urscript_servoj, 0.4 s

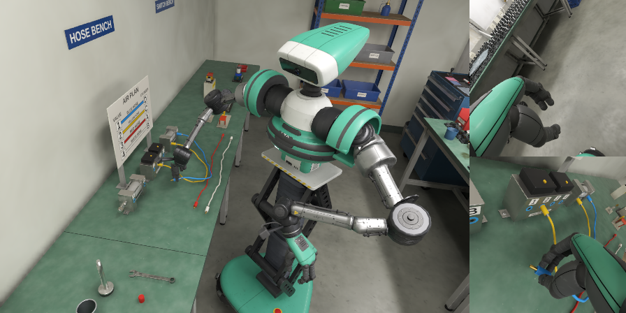R joints 9 66 -38 106 36 -99 143, 311 -439 77, 2 3 -100, -33 -94 -4, 7, tips 14 35 124, 24 56 125, 7 58 125, -10 42 56, -22 42 51. L joints 50 64 -77 127 46 -115 154, 311 299 173, 0 0 -100, 5 -100 0, 32, tips 15 -23 124, 24 -71 125, 6 -71 125, -10 -40 66, -22 -39 59. Torso joints 402. Base. Camera 869 597 992, -55 -62 -56, -77 63 6
servoj([0.1531, 1.1516, -0.6685, 1.8501, 0.6248, -1.7286, 2.4945]) # right
rq_move(236) # right
set_thumb([0.014, 0.035, 0.124]) # right
set_index([0.024, 0.056, 0.125]) # right
set_middle([0.007, 0.058, 0.125]) # right
set_ring([-0.010, 0.042, 0.056]) # right
set_little([-0.022, 0.042, 0.051]) # right
servoj([0.8645, 1.1149, -1.3458, 2.2218, 0.7964, -2.0114, 2.6889]) # left
rq_move(169) # left
set_thumb([0.015, -0.023, 0.124]) # left
set_index([0.024, -0.071, 0.125]) # left
set_middle([0.006, -0.071, 0.125]) # left
set_ring([-0.010, -0.040, 0.066]) # left
set_little([-0.022, -0.039, 0.059]) # left
set_torso([0.402])
set_base([0.000, 0.000, 0.0000])

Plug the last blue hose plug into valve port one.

servoj([0.1018, 1.2102, -0.6313, 1.8313, 0.6858, -1.6862, 2.5139]) # right
rq_move(255) # right
set_thumb([0.025, 0.088, 0.084]) # right
set_index([0.017, 0.026, 0.107]) # right
set_middle([0.004, 0.029, 0.107]) # right
set_ring([-0.011, 0.042, 0.057]) # right
set_little([-0.021, 0.041, 0.052]) # right
set_little([-0.021, -0.039, 0.059]) # left
set_base([0.000, 0.000, -0.0002])
